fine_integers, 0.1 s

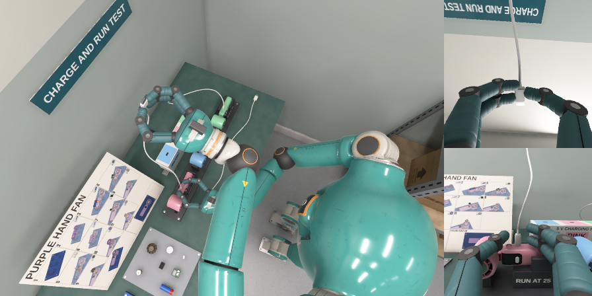R 580 95 111, 100 0 6, -1 -100 7, 28, tips 0 -23 146, 12 22 147, -12 22 146. L 627 32 598, 96 0 29, 1 100 0, 8, tips 0 17 129, 12 -6 130, -12 -10 131. Base. Camera 381 189 1012, 15 -31 -94, -90 -44 1
57951,9500,11050,21150,725,22488,2753,0,-2292,14563,1152,2159,14661,-1151,2183,14646,62664,3239,59838,10,12719,-75,798,0,1721,12934,1152,-595,13043,-1151,-978,13097,0,0,0

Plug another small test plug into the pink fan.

57370,9550,11050,21160,724,22483,2782,0,-2318,14558,1151,2192,14659,-1151,2228,14636,63069,2889,58921,-506,12874,-573,0,0,772,12419,1151,183,12602,-1151,-133,12644,-1,-6,0
